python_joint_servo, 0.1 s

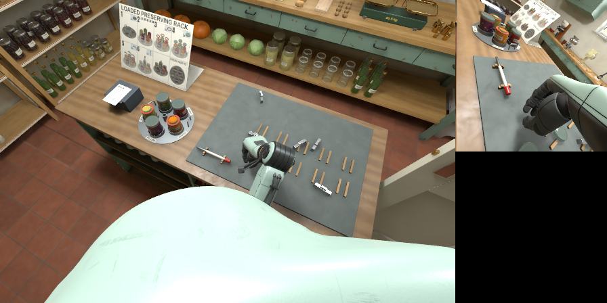R joints 44 -2 125 23 -95 -32, 433 -209 58, -3 3 -100, 100 -7 -3, 7, tips 20 40 148, 31 65 150, 8 68 150, -13 48 80. Torso joints 653. Head -17 60. Camera 94 -19 796, 48 -14 -87, -29 -96 0
arm.servo_j([0.768, -0.042, 2.181, 0.403, -1.654, -0.556])
arm.gripper.move(0.007)
arm.move_thumb(0.020, 0.040, 0.148)
arm.move_index(0.031, 0.065, 0.150)
arm.move_middle(0.008, 0.068, 0.150)
arm.move_ring(-0.013, 0.048, 0.080)
torso.move(0.653)
head.move(-0.289, 1.050)

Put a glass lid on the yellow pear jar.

arm.gripper.move(0.000)
arm.move_thumb(0.020, 0.044, 0.149)
arm.move_index(0.031, 0.063, 0.150)
arm.move_middle(0.008, 0.063, 0.150)
arm.move_ring(-0.013, 0.049, 0.079)
